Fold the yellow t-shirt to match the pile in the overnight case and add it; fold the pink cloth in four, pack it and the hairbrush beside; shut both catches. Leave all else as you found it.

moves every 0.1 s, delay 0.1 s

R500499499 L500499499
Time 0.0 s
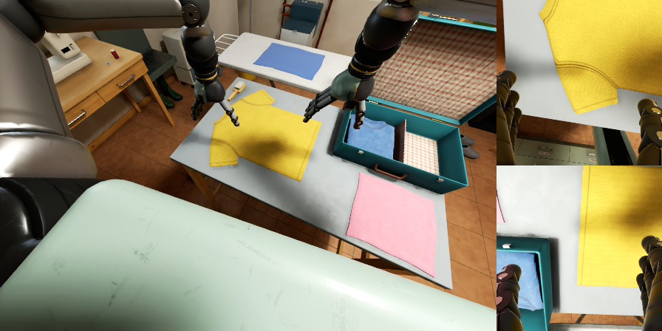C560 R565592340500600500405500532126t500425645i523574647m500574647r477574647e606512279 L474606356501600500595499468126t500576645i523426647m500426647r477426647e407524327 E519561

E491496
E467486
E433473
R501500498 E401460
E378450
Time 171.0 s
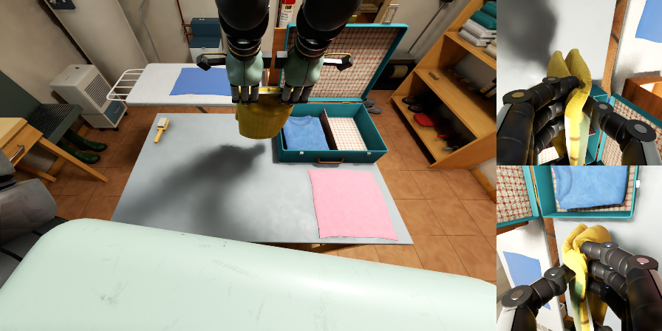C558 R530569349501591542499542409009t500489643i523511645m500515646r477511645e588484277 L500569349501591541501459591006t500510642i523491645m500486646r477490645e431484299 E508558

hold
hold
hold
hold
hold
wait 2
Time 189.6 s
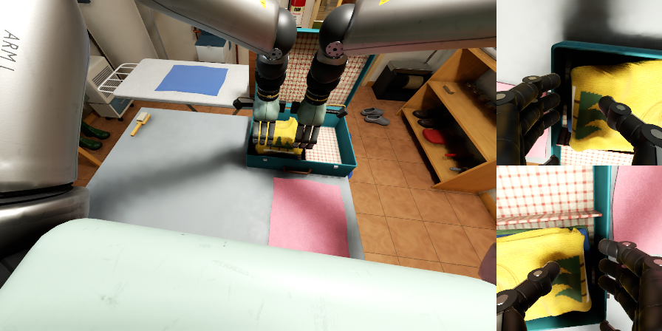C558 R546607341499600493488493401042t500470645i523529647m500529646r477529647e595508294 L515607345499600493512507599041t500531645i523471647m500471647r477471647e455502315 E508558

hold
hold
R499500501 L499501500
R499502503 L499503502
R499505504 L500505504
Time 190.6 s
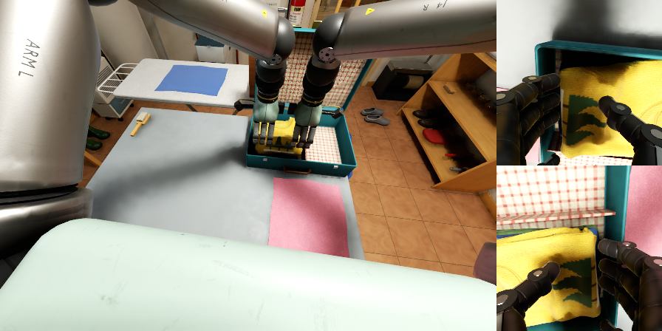C558 R545612345499600494488494401042t500470645i523529647m500529646r477529647e592511297 L515612349499600494512506599041t500531645i523471647m500471647r477471647e456504316 E508558

R500510504 L500509503502500500500
R499510502501500500500 L500511502
R499510500502500500500 L500511501e500513507
R499510499 L500510499502500500500e498514507
R499510499502500499500 L499510499
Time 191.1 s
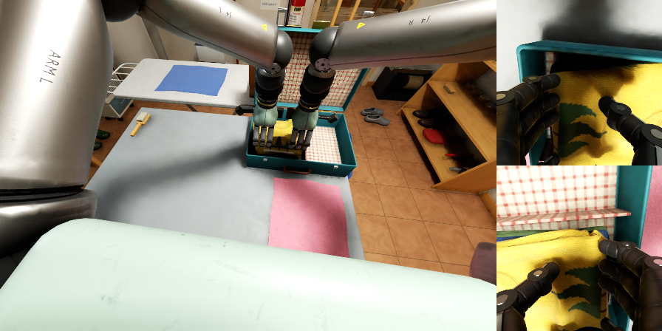C558 R545618347500600497488497401042t500470645i523529647m500529646r477529647e592514298 L516618351499600496512504599041t500531645i523471647m500471647r477471647e457509318 E508558

R499511499e498504503 L499511499502500499500
R500510498502500500500 L499510499
R500509499 L499509499501500500500
R499507499501500500500 L499507498501500500500
R499504499 L500504499
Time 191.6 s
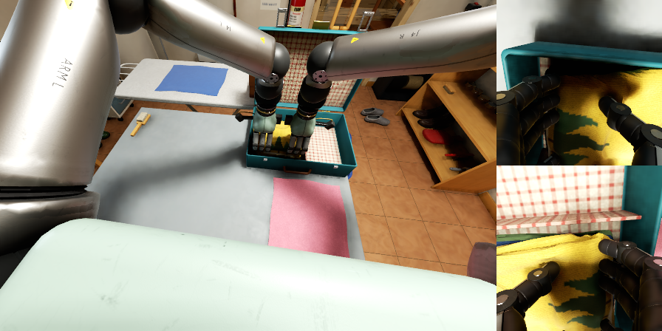C558 R545623347500600499488499401042t500470645i523529647m500529646r477529647e592517300 L516624351500600499512501599041t500531645i523471647m500471647r477471647e457513321 E508558

L499502499501500500500
R500500499
Lm500499499r500501500
hold
Rm500499501r500501500
R499499499 L500499499
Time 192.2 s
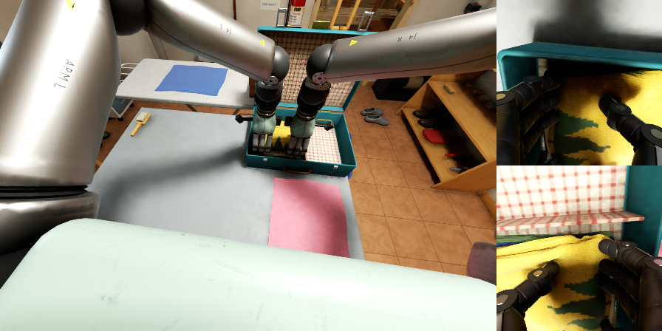C558 R545624347500600500488500401042t500470645i523529647m500529646r477529647e592518300 L515624351500600500512500599042t500531645i523471647m500471646r477471647e456514321 E508558

R499496499 L500496499
R500493499 L499493499
R500489499 L499489499m500500501
R500485499m500500499 L499485499
R500481499 L499481499
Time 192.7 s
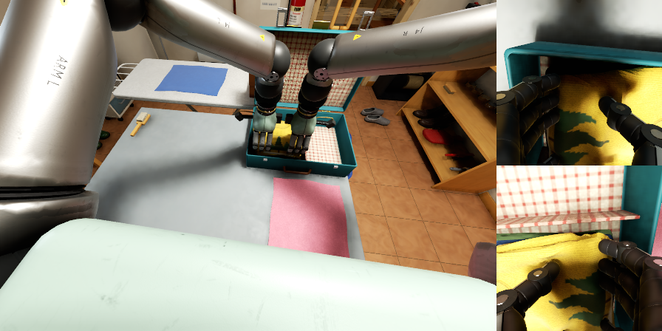C558 R545621347500600500488500401041t500470645i523529647m500529647r477529647e592516299 L516621351500600500512500599042t500531645i523471647m500470646r477471647e456512320 E508558

R501479498 L499479499
R501480498 L499480499
R500483499 L499483499
R500487499500499500500 L499487500
R500491500 L499491500
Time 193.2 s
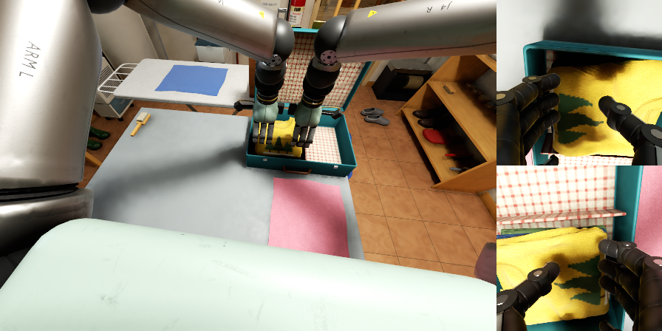C558 R546611347500600500488500401041t500470645i523529647m500529646r477529647e593511296 L515611351500600500512500599042t500531645i523471647m500471647r477471647e454507318 E508558

L499495499
R499498499
hold
hold
R502499495t500499500i500501500m500501500 L497499499
R505498491t500498500m500502500r500501500 L494498499m500501500
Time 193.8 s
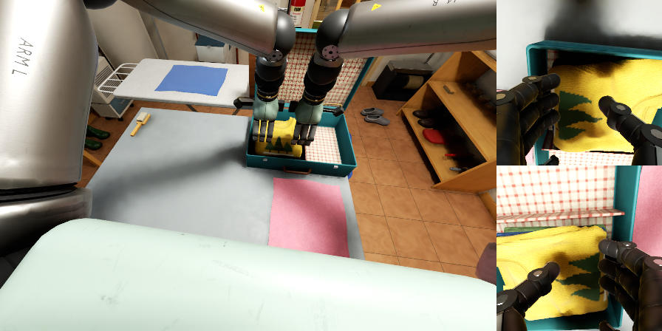C558 R546610347500600500489500401041t500470645i523529647m500529646r477529647e593510295 L515610351500600500512500599042t500531645i523471647m500471647r477471647e454505317 E508558

R508496487t500497500i500503500m500503500r500503500 L490497500
R511496483t500498500i500501500m500502500r500501500e513495490 L486497499i500501500
R514496480t500496500i500504500m500504500r500504500 L483496499t500499500m500501500r500501500
R516496478500501500500t500498500i500501500m500502500r500501500 L481496500t500498500i500502500m500501500
R518496477t500495500i500505500m500505500r500505500 L480496500t500497499m500502499r500502499e486496498
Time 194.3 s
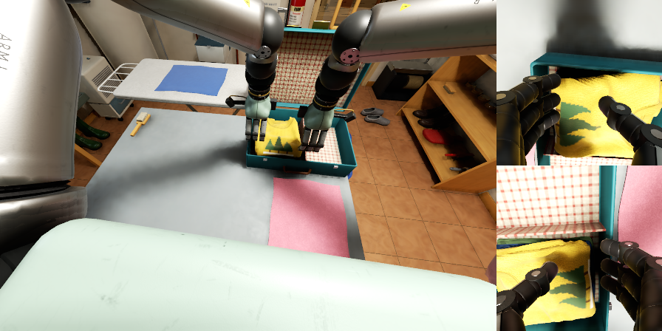C558 R552608339500600500488500401048t500467645i523532647m500532646r477532647e600508290 L508608351500600500512500599041t500530645i523472647m500472647r477472647e449504317 E508558

R518497477t500498500i500501500m500501500r500501500 L480497500t500499500m500502500r500501500e486495497
R519498477t500496500i500505500m500504500r500505500 L480497500t500498500i500502500r500501500
R519498478t500499500i500502500m500501500r500502500 L479498501t500495499i500503499m500503500r500502500e482502501
R519499478t500495500i500505500m500505500r500505500 L479498501t500499500i500501500m500501500r500500501e480505502
R520499478t500498500i500501500m500501500r500501500 L478499501r500501500e480506502
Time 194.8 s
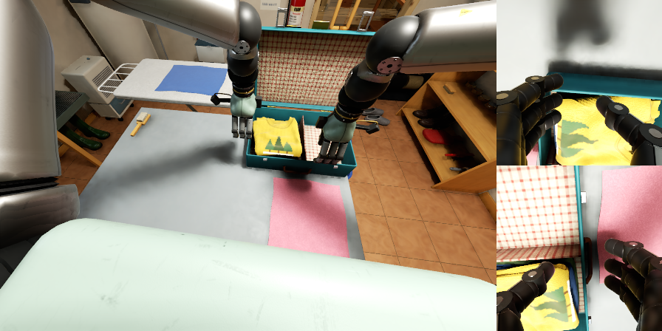C558 R563607327500600500488500401054t500463645i523536647m500535646r477536647e612507281 L497607352500600500512500599035t500527645i523475646m500474647r477473646e439502316 E508558

R520499479t500495500i500504500m500504500r500504500 L477499501500500500500
R521500479t500498500i500501500m500501500r500501500 L478499500e480505500
R522502479t500495500i500505500m500505500r500505500 L478499501r500501500
R522503479t500499500i500501500m500502500r500501500 L477500501
R522504480t500496500i500504500m500505500r500504500e517506478 L476500502e481506499
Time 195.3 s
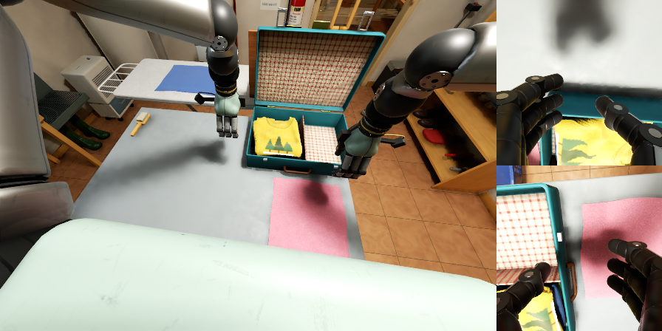C558 R574608316500600500488500401063t500459645i523540647m500540646r477540647e624509269 L486607354500600500512500599035t500527645i523474647m500475647r477474647e428504316 E508558

R523505480t500498500i500501500m500501500r500501500 L475501502e478511500
R524505480t500495500i500505500m500504500r500505500 L475501502t500499500
R524506481t500498500i500501500m500501500r500501500 L476500502
R522507482t500496500i500504500m500504500r500504500 L478501501
R519506485t500499500i500501500m500501500r500501500 L480501501
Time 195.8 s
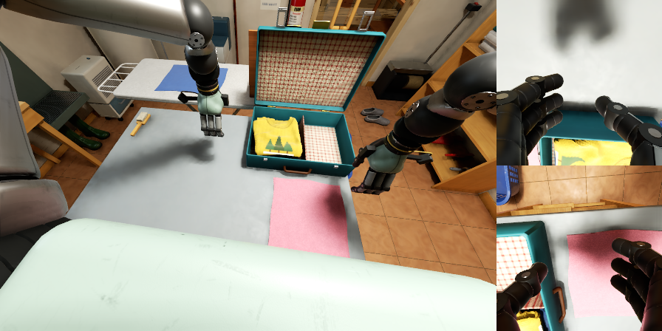C558 R588611306500600500488500401070t500455645i523543647m500543646r477543647e634515255 L473608355500600500512500599034t500527645i523474647m500475647r477474647e417507314 E508558

R515504489t500495500i500505500m500505500r500505500 L485501501
R510503492t500493500i500507500m500507500r500507500 L489500501e492506500
R505501495t500490500i500510500m500510500r500510500 L494500500
Rt500489500i500511500m500511500r500511500
Rt500491500
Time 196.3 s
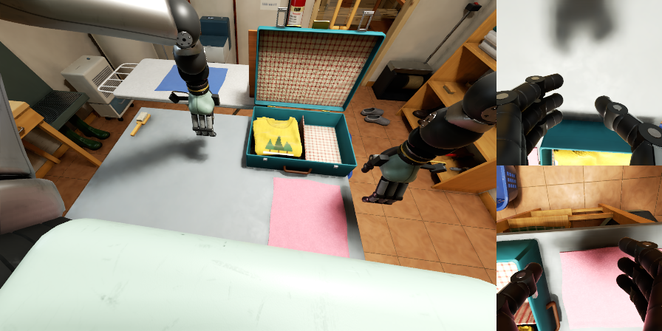C558 R594613302500600500488500401086t500448645i523552647m500552646r477552647e639520248 L467608356500600500512500599034t500527645i523474647m500475647r477474647e411509313 E508558

hold
L499499499
hold
hold
B499503500
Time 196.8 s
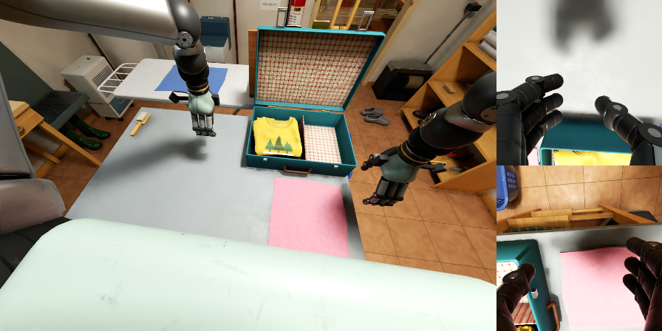C558 R594613302500600500488500401099t500441645i523558647m500558646r477558647e639520248 L467608356500600500512500599034t500527645i523474647m500475647r477474647e411509313 E508558

B497513500
B494526501
L495500499500500499500 B492538502
B490548503
B488556503
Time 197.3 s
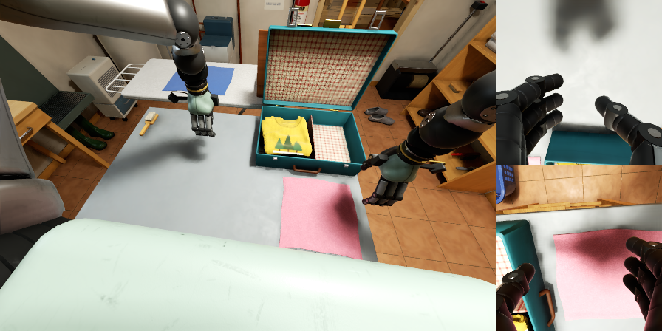C558 R593613302500600500488500401099t500440645i523558647m500558646r477558647e640520248 L466608356500600500512500599034t500527645i523474647m500475647r477474647e412509313 E508558

B486560503
L500499498 B486561503
B486560503
B488556502
B489549502
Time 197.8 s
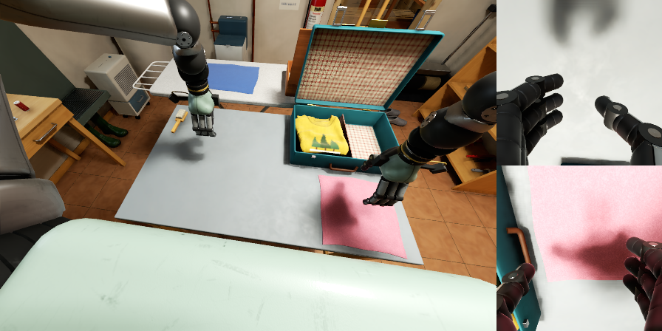C558 R594613302500600500488500401099t500440645i523558647m500558646r477558647e642520248 L467608356500600500512500599034t500527645i523474647m500475647r477474647e415509314 E508558

B491540502
B493529502
B497515501
hold
hold
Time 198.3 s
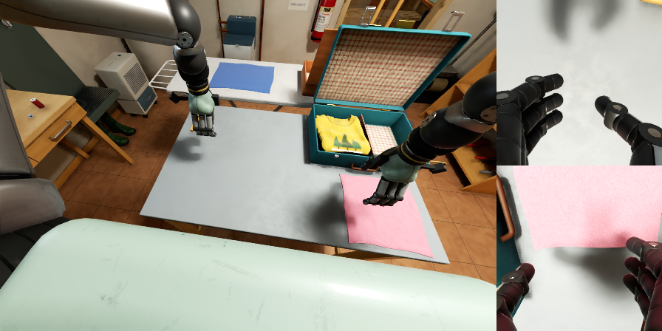C558 R595613302501600500488500401099t500440645i523558647m500558646r477558647e641520248 L468608356501600500512500599034t500527645i523474647m500475647r477474647e413509313 E508558

hold
hold
hold
hold
hold
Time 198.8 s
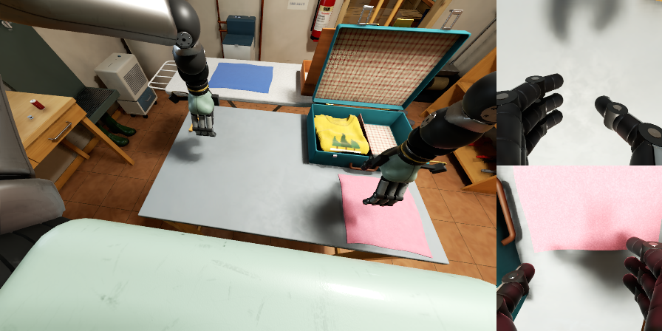C558 R594613302500600500488500401099t500440645i523558647m500558646r477558647e639520248 L467608356500600500512500599034t500527645i523474647m500475647r477474647e411509313 E508558

hold
R501502498 L499499501
R501505496 L497499504
R501508494 L494500507
R502510494 L493500510
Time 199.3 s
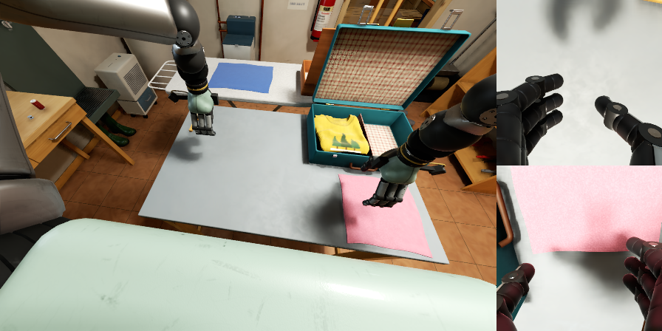C558 R594615301500600500488500401099t500440645i523558647m500558646r477558647e639521248 L466608358500600500512500599034t500527645i523474647m500475647r477474647e411509313 E508558

R503513493 L492500512
R504514492500501500500 L492500514
R504514493 L491500515
R503514493e504515499 L491500515
R502514494 L491500515e504507505
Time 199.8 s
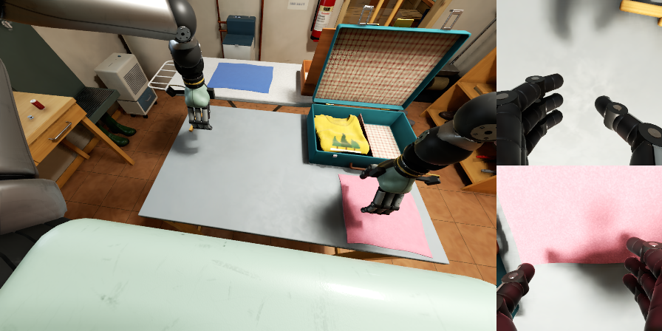C558 R596623298500600500487500401099t500440645i523558647m500558646r477558647e641526246 L462608365500600500512500599034t500527645i523474647m500475647r477474647e412510314 E508558

R502513494 L492500515e502511506
R502512496 L491501515
R501512496500501500500e502509501 L491501514
R500513497e501511504 L491500514
R500512498e500509505 L492500514
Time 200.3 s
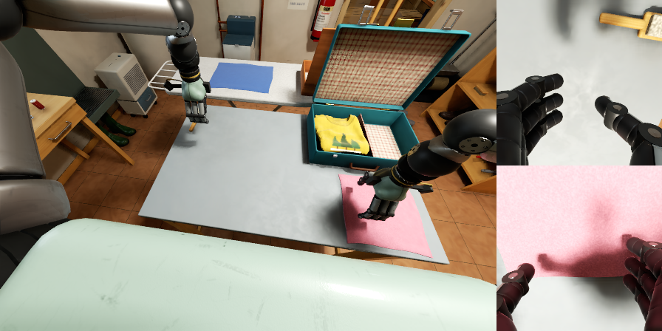C558 R597630295500600500486500401099t500440645i523558647m500558646r477558647e643532244 L457609374500600500512500599034t500527645i523474647m500475647r477474647e414514317 E508558

R500511499e500507504 L492501515
R499510499e499507505 L492502515
R499509499e500507504 L492502513
R499507499e500506503 L494501511
R500505499 L495501508
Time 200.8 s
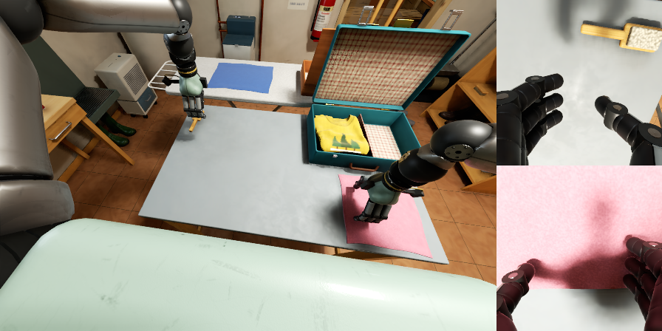C558 R597636295500600500486500401099t500440645i523558647m500558646r477558647e644537246 L453610382500600500512500599034t500527645i523474647m500475647r477474647e417515319 E508558

R500503499 L496500505
hold
hold
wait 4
R498499499
hold
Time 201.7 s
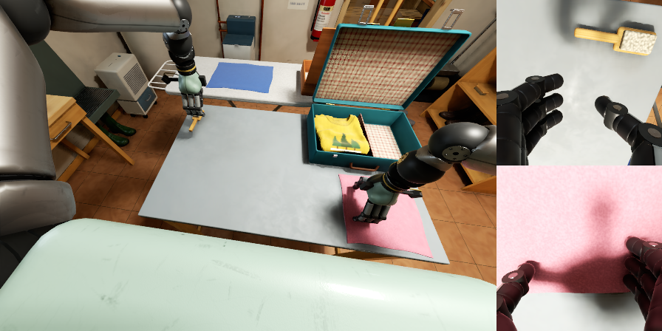C558 R597637295500600500486500401099t500440645i523558647m500558646r477558647e644538246 L452610384500600500512500599034t500527645i523474647m500475647r477474647e419516320 E508558

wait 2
R500500499
R500501499
R499502499
R499502499
R499502499
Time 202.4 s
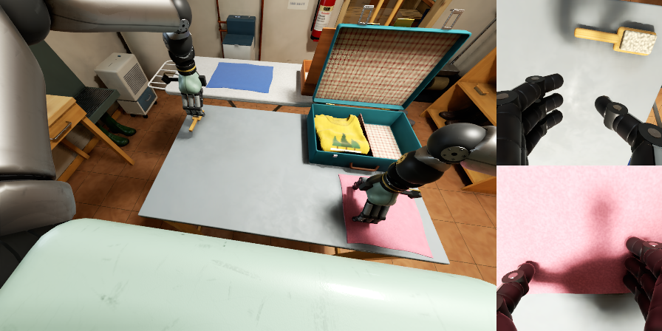C558 R597638295500600500486500401099t500440645i523558647m500558646r477558647e644538246 L452610384500600500512500599034t500527645i523474647m500475647r477474647e419516320 E508558

R499502499
R499499499
hold
hold
hold
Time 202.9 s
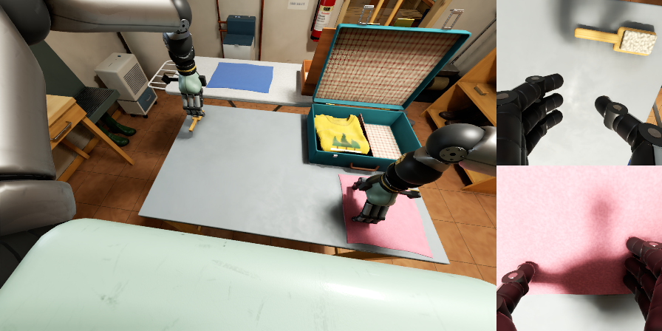C558 R597638295500600500486500401100t500440645i523558647m500558646r477558647e643538247 L452610384500600500512500599034t500527645i523474647m500475647r477474647e419516320 E508558

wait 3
R500500500t500500499
hold
R499501499
hold
R496500500i500500499
R492500500
R487500501t500500501m500500501
R483500501
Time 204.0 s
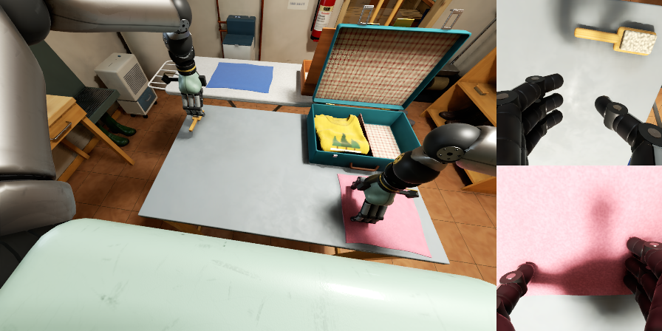C558 R596639296500600500486499401100t500440644i523558646m500558646r477558647e643538248 L452610384500600500512500599034t500527645i523474647m500475647r477474647e419516320 E508558

R478500502
R475500502i500500501
R474500503
R474500503
R474500503
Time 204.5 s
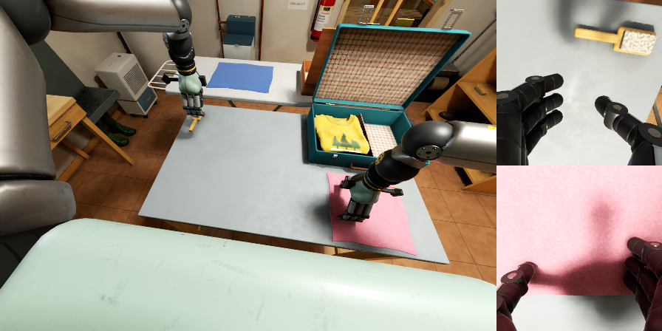C558 R585639297500600499486499401100t500440645i523559646m500558647r477558647e639535259 L452610384500600500512500599034t500527645i523474647m500475647r477474647e419516320 E508558

R475501503m500500499
R475500503
R474500503
R474501503
R475500503i500499500
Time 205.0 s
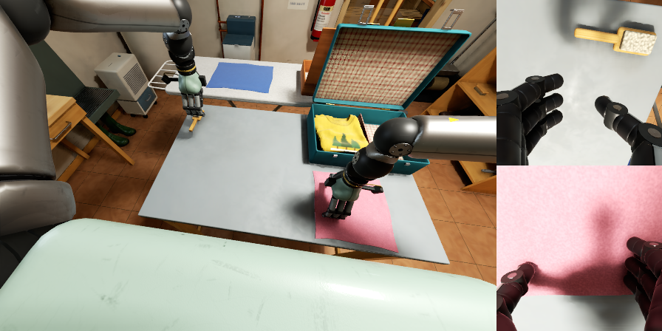C558 R572639299500600499486499401100t500440645i523558647m500558646r477558647e631534273 L452610384500600500512500599034t500527645i523474647m500475647r477474647e419516320 E508558

R474500503
R474500503
R475500503
R475501503
R475501503m500500501
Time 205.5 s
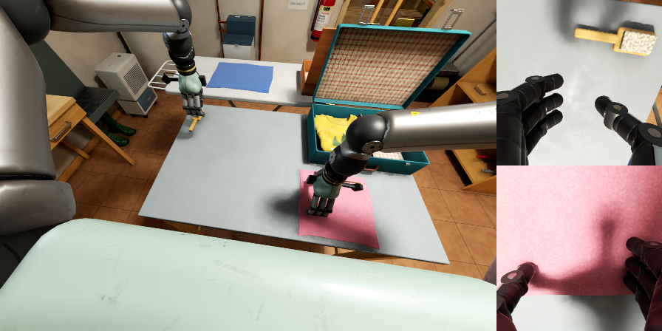C558 R558639301500600500486500401100t500440645i523558647m500558646r477558647e621533285 L452610384500600500512500599034t500527645i523474647m500475647r477474647e419516319 E508558

R475500503
R476500503
R475500503
R475501503
R475500504
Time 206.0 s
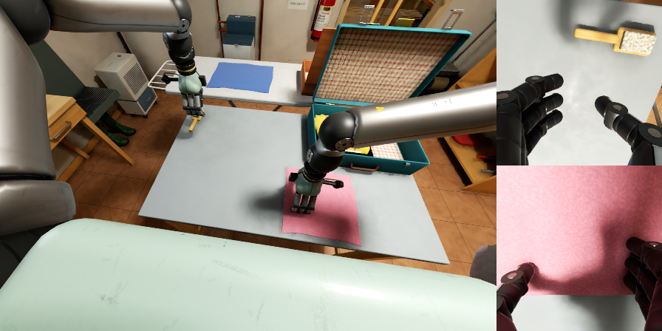C558 R545639303500600499486499401100t500440645i523558647m500558647r477558647e609533295 L452610384500600500512500599034t500527645i523474647m500475647r477474647e419516319 E508558

R475500504m500499500
R476501503
R476500503t500500499i500501500
R475500503m500500499
R475500504
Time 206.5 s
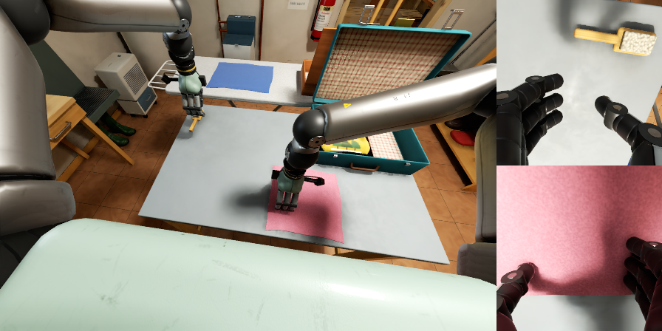C558 R532639306500600499486499401100t500440645i523558647m500558647r477558647e597535303 L452610384500600500512500599034t500527645i523474647m500475647r477474647e419516319 E508558

R476500504
R476500504
R476500504
R476500504t500500501
R477501504i500499500m500500501
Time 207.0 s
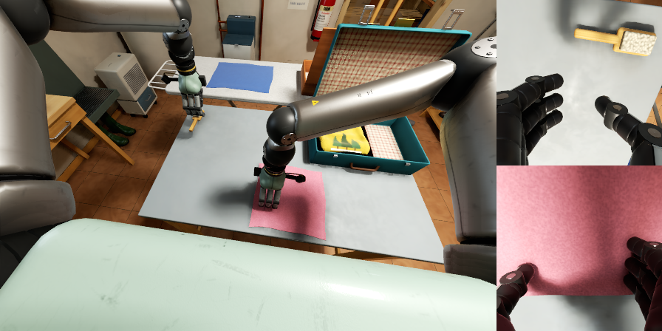C558 R519639308500600499486499401100t500440644i523558647m500558646r477558647e585536308 L452610384500600500512500599034t500527645i523474647m500475647r477474647e419516319 E508558

R476501504
R476500504
R478500503
R482500502
R486501501
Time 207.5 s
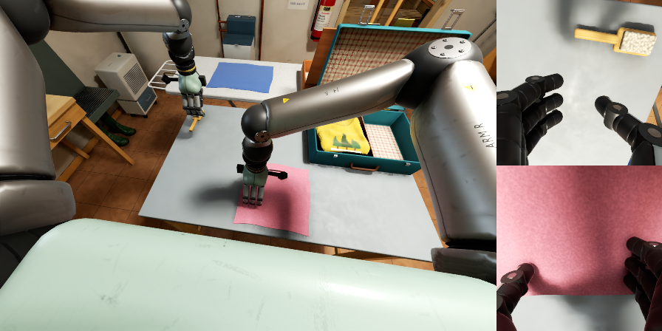C558 R506639311500600499486499401100t500440645i523558647m500558647r477558647e573537311 L453610384500600500512500599034t500527645i523474647m500475647r477474647e419516319 E508558

R491501501
R495500500r500499500
hold
hold
hold
